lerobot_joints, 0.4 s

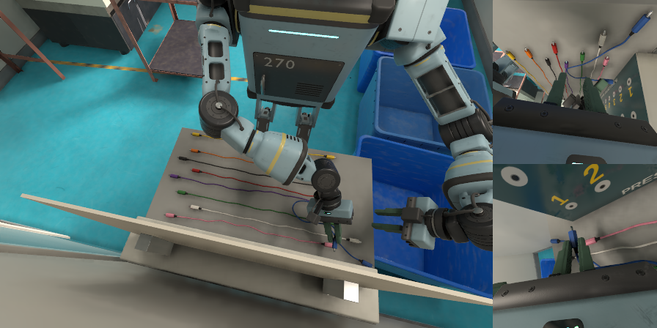R joints 92 -8 -102 70 -139 51 -69, 540 194 81, 58 38 -72, -3 -87 -48, 13. L joints 58 47 -32 86 -86 100 -75, 476 295 133, -13 -56 -82, 98 -22 0, 30. Torso joints 491. Base. Camera 675 -15 765, -42 -12 -90, -21 98 -3
{"right_j1.pos": 91.8, "right_j2.pos": -8.5, "right_j3.pos": -102.5, "right_j4.pos": 70.1, "right_j5.pos": -138.9, "right_j6.pos": 51.2, "right_j7.pos": -68.7, "right_grip.pos": 11, "left_j1.pos": 58.5, "left_j2.pos": 47.0, "left_j3.pos": -32.1, "left_j4.pos": 86.1, "left_j5.pos": -86.2, "left_j6.pos": 100.0, "left_j7.pos": -75.3, "left_grip.pos": 28, "t1.pos": 491.2, "forward.pos": 0.0, "left.pos": 0.0, "turn_left.pos": 0.0}

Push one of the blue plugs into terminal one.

{"right_j1.pos": 90.7, "right_j2.pos": -8.9, "right_j3.pos": -102.8, "right_j4.pos": 66.4, "right_j5.pos": -138.7, "right_j6.pos": 47.6, "right_j7.pos": -70.7, "right_grip.pos": 0, "left_j1.pos": 58.5, "left_j2.pos": 47.0, "left_j3.pos": -32.0, "left_j4.pos": 86.0, "left_j5.pos": -86.2, "left_j6.pos": 100.0, "left_j7.pos": -75.3, "left_grip.pos": 28, "t1.pos": 491.3, "forward.pos": 0.0, "left.pos": 0.0, "turn_left.pos": 0.0}
